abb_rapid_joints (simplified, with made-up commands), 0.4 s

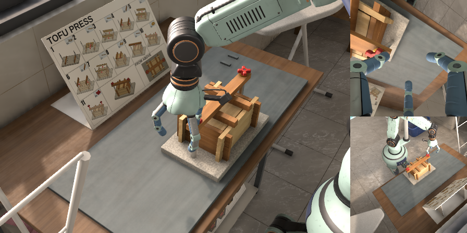R joints -32 4 108 -6 59 -53, 343 211 182, 0 0 -100, 3 100 0, 81, tips 0 -50 147, 42 24 146, -42 24 146. Torso joints 181. Base. Camera -28 767 848, 43 -60 -68, -81 -59 1
MoveAbsJ [-31.9,3.9,108.3,-6.4,58.9,-53.4], v10, fine, tool0;
g_MoveTo 81.5;
Set_thumb [0.0,-50.5,146.7];
Set_index [41.6,23.7,146.5];
Set_middle [-41.6,23.7,146.3];
Set_torso [181.1];
Set_base [0.0,0.0,0.0];

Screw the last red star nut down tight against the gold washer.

MoveAbsJ [-28.1,3.8,108.1,-5.2,58.8,-75.6], v80, fine, tool0;
g_MoveTo 79.2;
Set_thumb [0.0,-46.8,146.0];
Set_index [41.9,23.8,146.5];
Set_middle [-41.1,23.7,146.0];
